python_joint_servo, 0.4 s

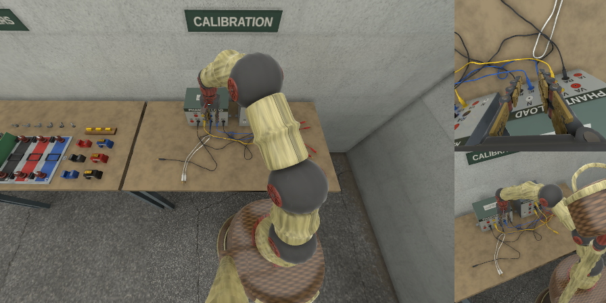R joints -19 27 28 77 0 48 40, 654 209 160, 2 0 -100, 36 93 1, 34. Torso joints 273. Base. Camera 43 188 925, 46 -5 -88, -10 -100 0
arm.servo_j([-0.324, 0.465, 0.482, 1.338, -0.004, 0.830, 0.692])
arm.gripper.move(0.034)
torso.move(0.273)
base.move(0.000, 0.000, 0.000)

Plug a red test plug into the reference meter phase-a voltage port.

arm.servo_j([-0.175, 0.300, 0.544, 1.517, -0.026, 0.757, 0.961])
base.move(0.000, 0.000, -0.001)
